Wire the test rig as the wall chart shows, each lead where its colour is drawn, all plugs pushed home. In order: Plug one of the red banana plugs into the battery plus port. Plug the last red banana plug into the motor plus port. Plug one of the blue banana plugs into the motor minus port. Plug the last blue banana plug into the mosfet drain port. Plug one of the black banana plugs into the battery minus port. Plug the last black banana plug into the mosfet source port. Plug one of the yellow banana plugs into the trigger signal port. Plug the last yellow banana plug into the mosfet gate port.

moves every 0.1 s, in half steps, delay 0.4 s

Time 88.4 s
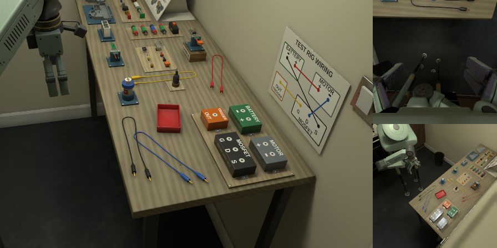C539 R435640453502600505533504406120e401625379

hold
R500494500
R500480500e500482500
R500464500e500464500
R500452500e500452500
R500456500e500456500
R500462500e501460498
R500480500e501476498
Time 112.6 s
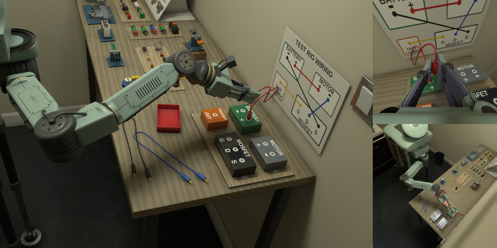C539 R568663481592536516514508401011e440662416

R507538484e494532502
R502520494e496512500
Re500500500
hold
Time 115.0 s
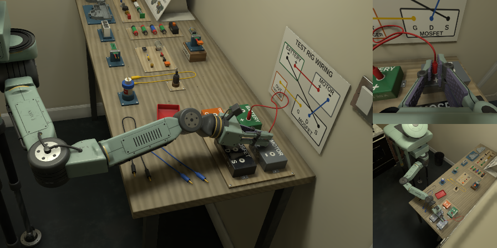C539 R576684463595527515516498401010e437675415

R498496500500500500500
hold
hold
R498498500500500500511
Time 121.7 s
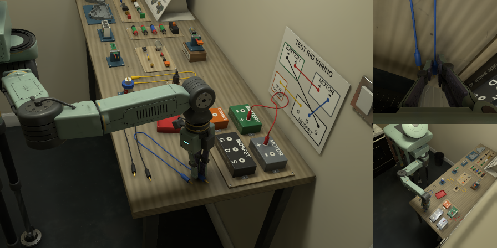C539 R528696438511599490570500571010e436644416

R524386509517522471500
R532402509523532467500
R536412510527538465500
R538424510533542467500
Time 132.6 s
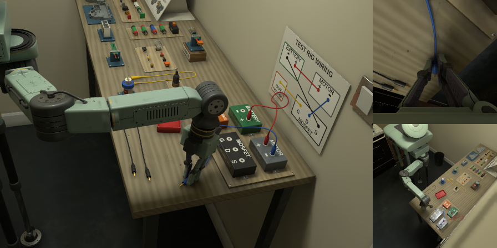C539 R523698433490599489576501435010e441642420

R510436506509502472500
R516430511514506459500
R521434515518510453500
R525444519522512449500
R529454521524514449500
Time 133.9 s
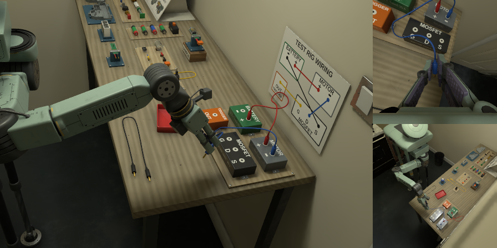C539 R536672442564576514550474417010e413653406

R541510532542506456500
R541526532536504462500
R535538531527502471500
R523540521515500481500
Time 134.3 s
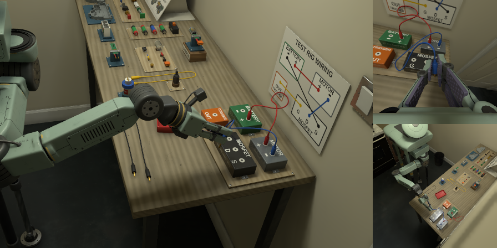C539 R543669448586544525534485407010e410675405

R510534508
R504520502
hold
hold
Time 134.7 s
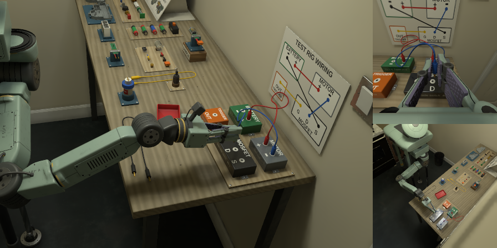C539 R551674454594514530530499405010e412697411

hold
R500502500
R500506500
R500510498
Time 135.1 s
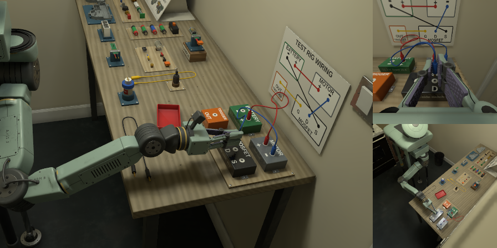C539 R552678455595512530530500405010e412699412

R498512498
R498512500
R500510500
R500508500
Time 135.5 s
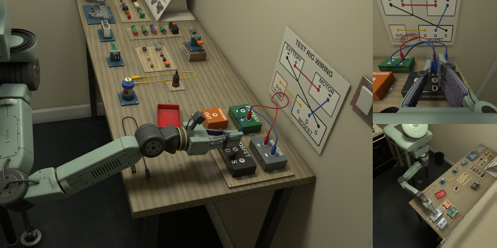C539 R552679455594513530530499405010e412700412

R500508500
R500508500
R500508500
hold
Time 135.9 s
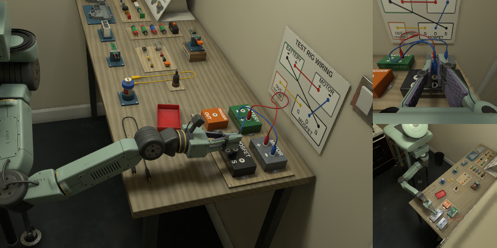C539 R552681454594513530531499405010e411701413

R500504500
hold
hold
R500506500
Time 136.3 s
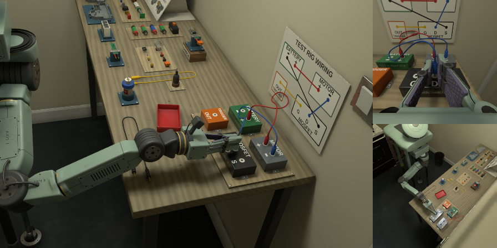C539 R552682455595512530530499405010e411702413

R500512500
R500518500498500504500
R502522500
R500522500498500506500
R502528500
R502534500498500508500
R502538500498500510500
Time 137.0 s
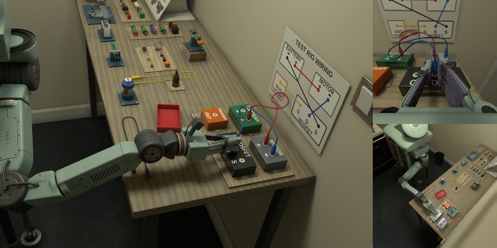C539 R552683455595512530530499405010e411703413

hold
hold
R502520500500500508500
R500510500500500504500
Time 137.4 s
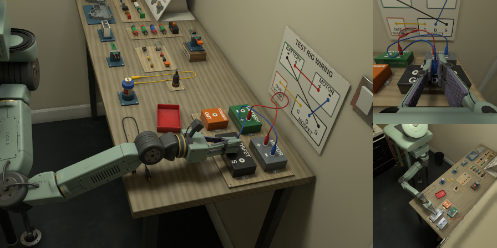C539 R552685455595512530530499405010e411704414

R500502500500500502500
R500496500502500500500
hold
hold
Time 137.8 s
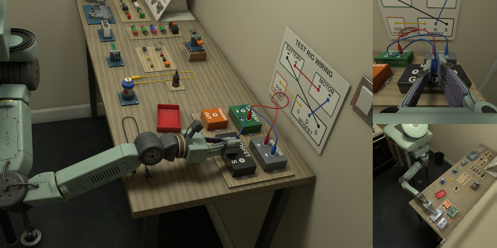C539 R552685454595512530530499405010e411704414

R500496500500500498512
R500498500e498494498
R500500500500500500500
hold
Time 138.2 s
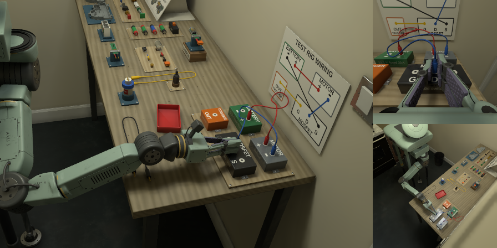C539 R552685454595513530530500405010e411704414

R500502500
hold
hold
hold
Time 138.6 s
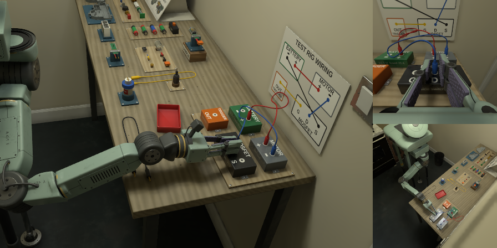C539 R552685454595512530530499405023e410703413

R480488493
R457474486498500502500
R437456481490502508500
R429446483479500517500
R431448485461496522500
R437458487445492524500
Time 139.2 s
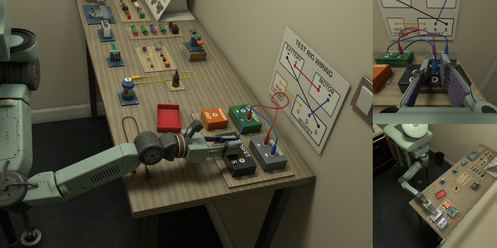C539 R549684454595513530530500405023e407702412

R442472490437486525500
R444480492437482525500
R444484492439476527500
R442488490439474527500
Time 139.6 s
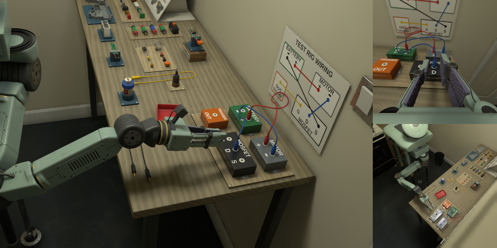C539 R535673450592529526532484407023e398682405

R442494490441470529500
R442500490445468530500
R440504491449464532500
R435508489451462534500
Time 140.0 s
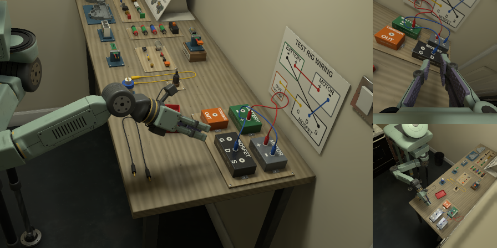C539 R523669448581556519550453427023e393657403

R435512489455462536500
R436516491457462536500
R436522491462462538500
R435528489468464541500
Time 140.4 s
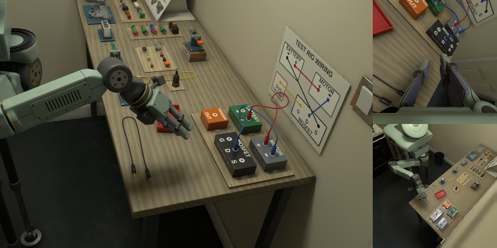C539 R511669447563577510574445462023e392643405

R437536489474466543500
R440546491476470543500
R446556492480478541500e534504501
R460558494485490533500e538524494
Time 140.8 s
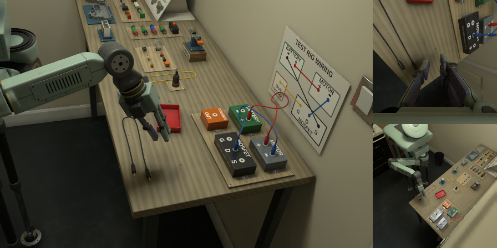C539 R497673445539592499592461499023e393634408

R476552495493496522500
R490536498497500512500
R498518500
hold
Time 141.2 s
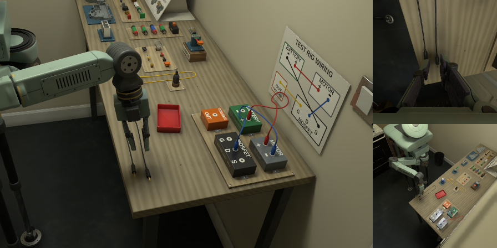C539 R485683443511599489597491521023e399634408

R500500500500500500500
R500500500
R500502500
R502510498
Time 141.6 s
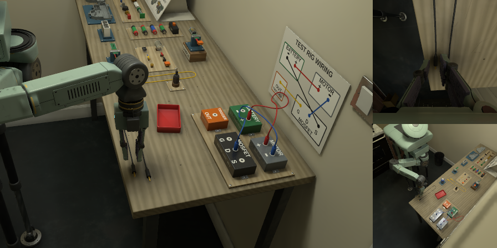C539 R482689443503599487598500522023e401635408

R502516498
R502520500
R502520500
R500524498
R500524498
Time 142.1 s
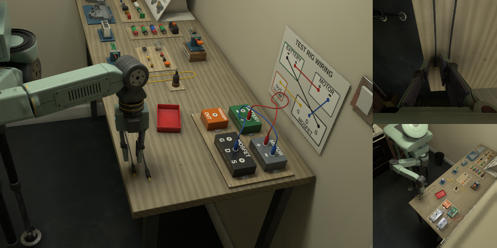C539 R483691442503599487598500522023e401636408

R500518500
R500512502
R500508500
hold
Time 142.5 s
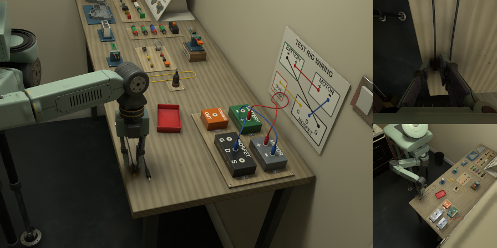C539 R483696442503599487598500522023e401638407

hold
R500502500498500500478
hold
hold
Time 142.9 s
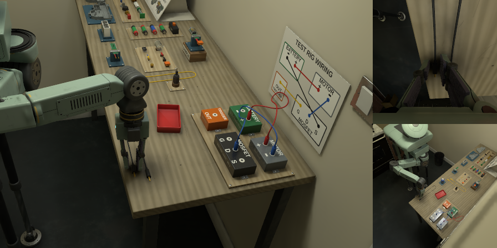C539 R483698442504599487598499522023e401639407

hold
hold
hold
hold
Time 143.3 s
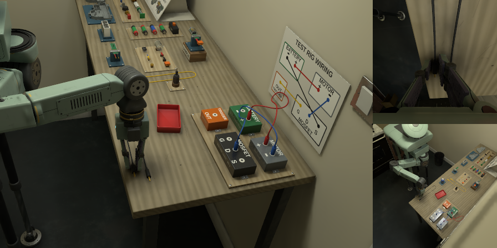C539 R483698442504599486598499522011e401639407

hold
hold
hold
R502476500500500498500
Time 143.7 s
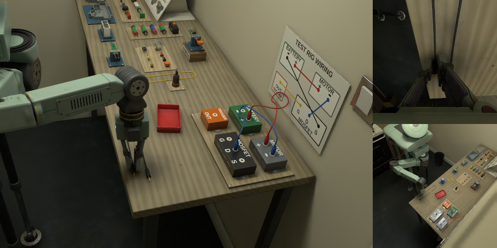C539 R483698442504599486598500522011e402639407

R504448504498500494500
R514418509495504486500
R525404517493512476500
R537402526493522468500e509470512
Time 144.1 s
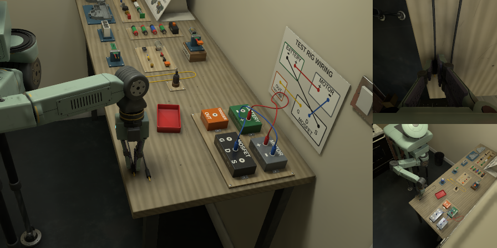C539 R483696442504599486598499522010e401638407

R543416534494530464500e524486509
R552426540498538460500e534486511
R554438542500540458500e544496508
R556448544504542456500e546496510
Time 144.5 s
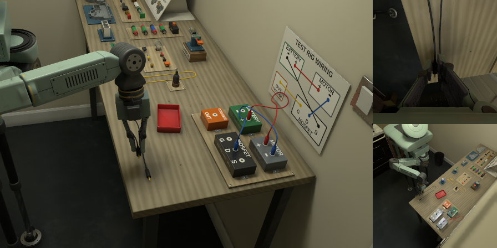C539 R488678445518597481598485514010e401630410

R558456544510544456500e547492514
R562460545514546453500e559502514
R562466547518546451500e563506515
R564474549520544451500e559498522
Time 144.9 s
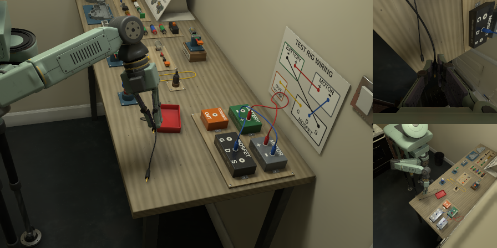C539 R499664454538588472589457487010e410629412

R562476547522542451500
R562480549526540451500
R564484551530538449500
R564490551532536451500
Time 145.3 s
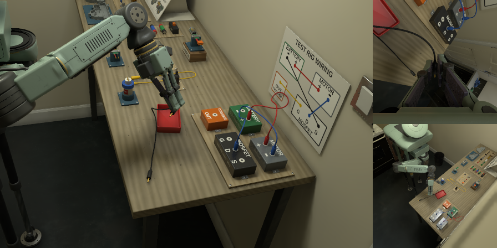C539 R512657464556575466561435455010e422628416

R564494549534534451500
R568500553538532448500
R568504553540530450500
R566510553540526452500
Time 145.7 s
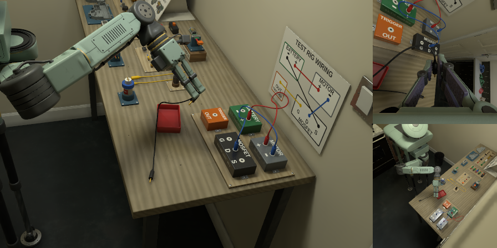C539 R525653474570560461521431430010e434627422

R566514553540522452500e568536545
R570524555540520452500e566540547
R570532555538518454500
R568546557534514459500e562546555
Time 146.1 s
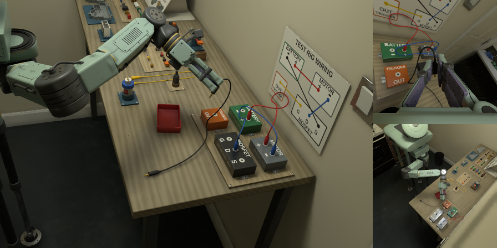C539 R540653485580544459482453414010e449632430

R568562557530510463500e553518564
R556578546519504475500e541508558
R543586532507500488500e532512547
R525570515e519516525
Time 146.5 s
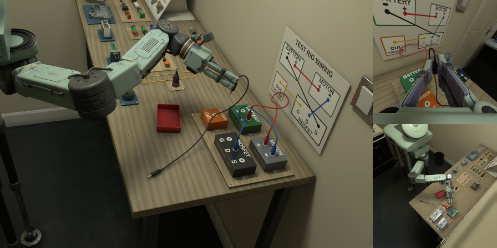C539 R554659497586528458460487409010e463641441

R510548506e510514512
R500524500
hold
hold
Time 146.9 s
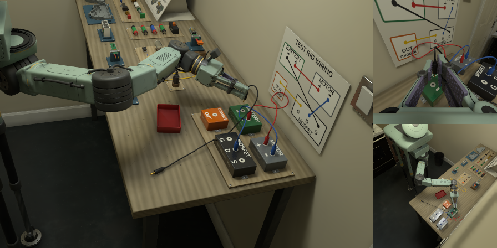C539 R564675504589520458457500410010e470643451

hold
hold
hold
hold
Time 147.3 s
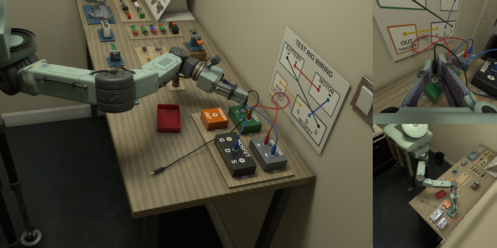C539 R564678504589521458457500410010e471644451

hold
hold
hold
hold
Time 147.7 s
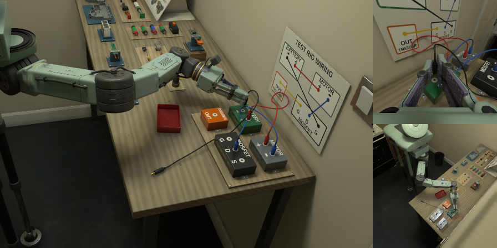C539 R564678504588521458457500410010e471644451

R500508500500500498500e502496508
R500516500498500498500e502492510
R500518502498500498500e502490510
R500516502e502488510
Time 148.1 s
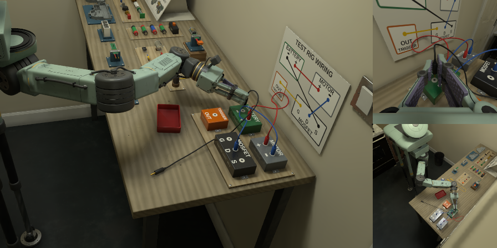C539 R564678504588521458457500410010e471644451

R498514500502500502500
R498516500502500506500
R498520500504500510500
R498522502507500514500
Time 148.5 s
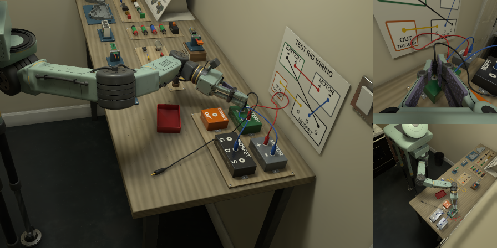C539 R564681504589519458457499410010e471642453

R498522500507500516500
R500526500507500518500
R500530500507500518500
R500532500507500516500
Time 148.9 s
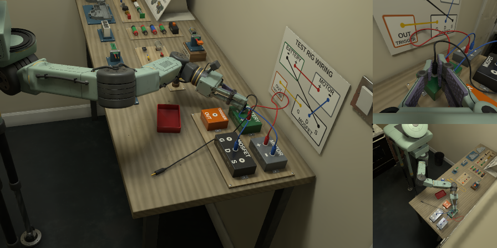C539 R564683504588523458457500410011e471643452

R500532500
R500530500
R500520500500500506500
R498510500500500504500
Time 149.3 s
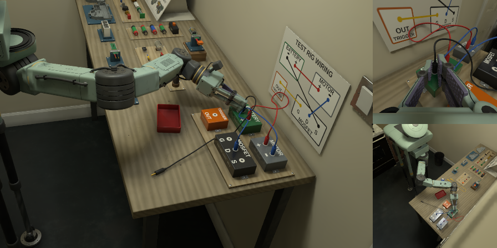C539 R564684504586531459457500410011e471643452

R498502500500500500500
R498496500
R498496500500500500500
hold
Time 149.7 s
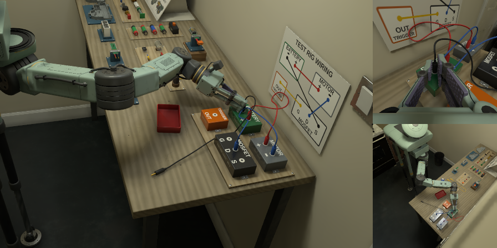C539 R564684504586531459457499410010e471643452

hold
R500498500500500500511
R500500500
hold
hold
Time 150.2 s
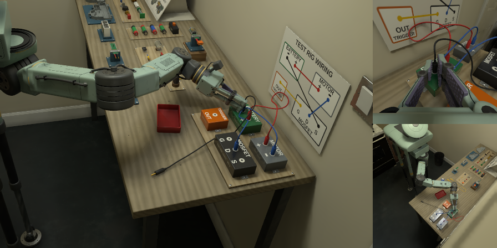C539 R564684504586531459457500410010e471643451

hold
hold
hold
hold
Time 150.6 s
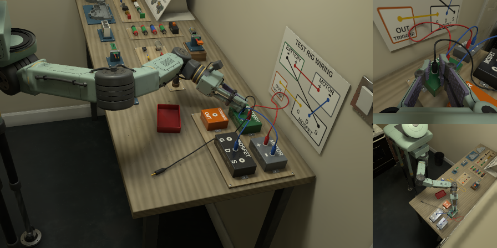C539 R564684504586531459457500410022e471643451

R480484507
R456466512
R432442499504504506500e473454479
R415430476507508512500
R406434450511512516500
R405450430515516517500
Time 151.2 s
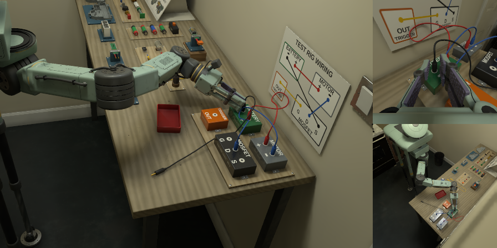C539 R560681506586531460458500409022e470641451

R406466414515518517500
R404474408515518517500
R406482408515518517500
R406488406515518517500
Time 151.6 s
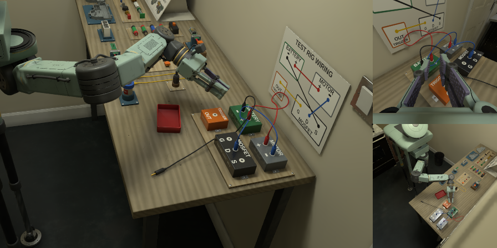C539 R541668497580542457451502413022e459632440

R406494406513518515500
R406498406511518516500
R404502402511518518500e389504443
R404506406511518520500e376486453
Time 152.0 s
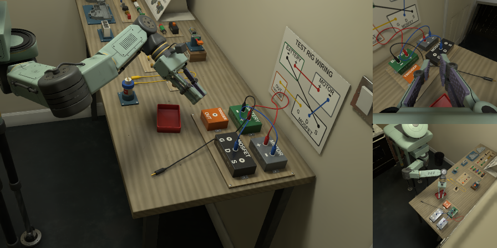C539 R521664478569556453441505420022e442631425

R410510414509516520500e384494463
R423512427509514518500e409512472
R446516446507512514500e435510483
R467514469504508510500e458496494
